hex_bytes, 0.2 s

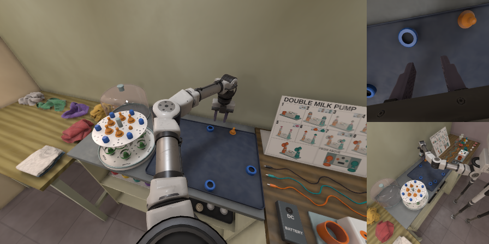R 208 502 589, 0 100 0, 97 0 -24, 42. Base. Camera 627, 0 66 75, 100 0 0

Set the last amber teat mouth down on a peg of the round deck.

8D5A188EF80A7EB8449EC800800800
